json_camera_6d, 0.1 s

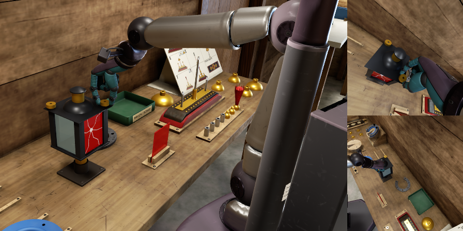R -185 -40 984, -8 88 46, -80 -33 50, 3, tips 5 34 124, 26 60 126, 7 45 70, -10 41 62, -22 40 56. Camera 665, 8 -88 -46
{"arm": {"position": [-0.185, -0.040, 0.984], "rotation": [-0.594, 0.330, -0.734, -0.800, -0.331, 0.499], "gripper": 0.003, "thumb": [0.005, 0.034, 0.124], "index": [0.026, 0.060, 0.126], "middle": [0.007, 0.045, 0.070], "ring": [-0.010, 0.041, 0.062], "little": [-0.022, 0.040, 0.056]}}

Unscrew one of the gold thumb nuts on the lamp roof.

{"arm": {"position": [-0.184, -0.040, 0.984], "rotation": [-0.594, 0.330, -0.734, -0.801, -0.330, 0.499], "gripper": 0.000, "thumb": [0.002, 0.034, 0.124], "index": [0.028, 0.057, 0.126], "middle": [0.007, 0.045, 0.070], "ring": [-0.010, 0.041, 0.062], "little": [-0.021, 0.040, 0.055]}}
